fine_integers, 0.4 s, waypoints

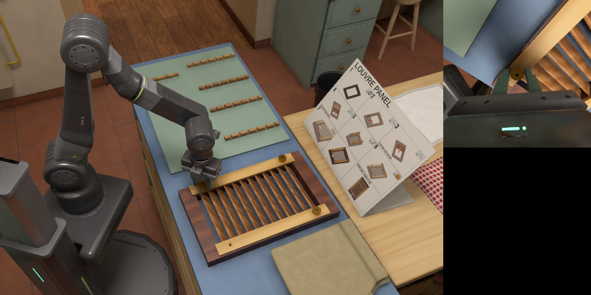R 155 -387 940, 0 0 -100, -12 -99 0, 33. Base. Camera -555 -634 2001, 62 16 -76, 26 -97 0
15484,-38670,93974,31353,-1906,16,3323,0,0,0

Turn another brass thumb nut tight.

15563,-38737,93965,29305,11393,24,3323,-4,-5,-3
